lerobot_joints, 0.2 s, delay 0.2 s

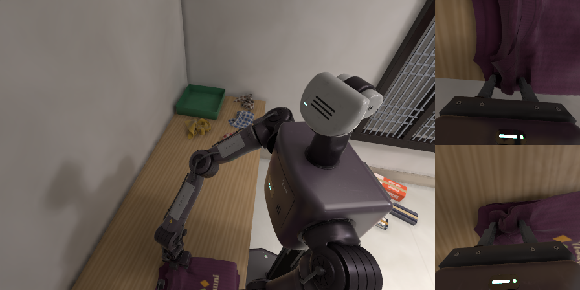R joints 62 -2 -112 48 -57 -6 70, 464 2 69, -3 1 -100, -96 29 3, 51. L joints 18 -2 -4 58 5 -78 73, 528 192 68, -2 1 -100, -96 29 2, 51. Torso joints 939. Base. Camera 348 342 1145, -8 -71 -70, -100 9 2
{"right_j1.pos": 62.2, "right_j2.pos": -2.0, "right_j3.pos": -112.4, "right_j4.pos": 47.8, "right_j5.pos": -56.6, "right_j6.pos": -6.1, "right_j7.pos": 70.0, "right_grip.pos": 46, "left_j1.pos": 18.3, "left_j2.pos": -2.2, "left_j3.pos": -4.2, "left_j4.pos": 58.2, "left_j5.pos": 5.3, "left_j6.pos": -77.7, "left_j7.pos": 72.5, "left_grip.pos": 46, "t1.pos": 939.4, "forward.pos": 0.0, "left.pos": 0.0, "turn_left.pos": 0.0}

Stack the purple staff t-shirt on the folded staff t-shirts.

{"right_j1.pos": 62.1, "right_j2.pos": -3.2, "right_j3.pos": -112.3, "right_j4.pos": 43.9, "right_j5.pos": -56.8, "right_j6.pos": -3.5, "right_j7.pos": 67.8, "right_grip.pos": 62, "left_j1.pos": 21.6, "left_j2.pos": -2.4, "left_j3.pos": -4.9, "left_j4.pos": 53.8, "left_j5.pos": 5.7, "left_j6.pos": -77.9, "left_j7.pos": 72.9, "left_grip.pos": 62, "t1.pos": 939.5, "forward.pos": 0.0, "left.pos": -0.2, "turn_left.pos": 0.0}
